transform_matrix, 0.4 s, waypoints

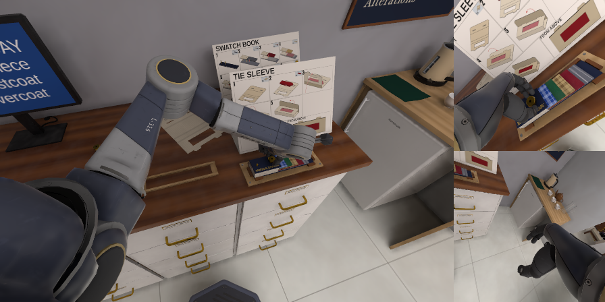R 251 -453 239, 0 0 -100, 99 -17 0, 63, tips 15 8 124, 24 85 125, 6 86 125, -10 40 66, -21 39 60. L 551 27 63, 0 -1 -100, -85 -53 1, 25, tips 16 -27 124, 24 -67 125, 6 -67 125, -9 -41 58, -22 -40 53. Base. Head 21 50. Camera 106 26 603, 60 23 -77, 36 -93 0
right matrix: 0.171 0.985 -0.004 0.251 0.985 -0.171 -0.003 -0.453 -0.003 -0.004 -1.000 0.239; gripper: 0.063; thumb: 0.015 0.008 0.124; index: 0.024 0.085 0.125; middle: 0.006 0.086 0.125; ring: -0.010 0.040 0.066; little: -0.021 0.039 0.060
left matrix: 0.530 -0.848 -0.002 0.551 -0.848 -0.530 -0.007 0.027 0.005 0.005 -1.000 0.063; gripper: 0.025; thumb: 0.016 -0.027 0.124; index: 0.024 -0.067 0.125; middle: 0.006 -0.067 0.125; ring: -0.009 -0.041 0.058; little: -0.022 -0.040 0.053
base: 0.000 0.000 0.000
head: 0.366 0.874

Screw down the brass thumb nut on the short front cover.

right matrix: 0.160 0.987 -0.003 0.251 0.987 -0.160 -0.005 -0.452 -0.006 -0.002 -1.000 0.239; gripper: 0.062; thumb: 0.015 0.007 0.124; index: 0.024 0.086 0.125; middle: 0.007 0.086 0.125; ring: -0.010 0.041 0.065
left matrix: 0.992 -0.125 -0.004 0.552 -0.125 -0.992 0.003 0.025 -0.004 -0.002 -1.000 0.063; gripper: 0.027; thumb: 0.015 -0.026 0.124; middle: 0.006 -0.068 0.125; ring: -0.010 -0.041 0.061; little: -0.022 -0.040 0.056
head: 0.367 0.872
